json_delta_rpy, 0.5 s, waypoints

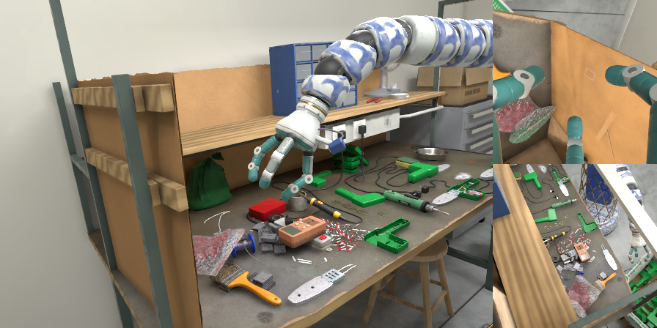R 876 464 339, 53 36 -77, 74 25 62, 67, tips 0 -42 147, 36 21 146, -36 21 147. Camera 796 1071 555, 19 -94 -27, -98 -17 -9

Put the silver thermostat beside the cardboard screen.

{"arm": {"position": {"x": -0.7, "y": 0.5, "z": -129.5}, "grip": 0.48, "thumb": {"thumb_x": 0.0, "thumb_y": -0.3, "thumb_z": 0.0}, "index": {"index_x": 1.0, "index_y": 0.0, "index_z": 0.0}, "middle": {"middle_x": -0.2, "middle_y": 0.4, "middle_z": 0.0}}}
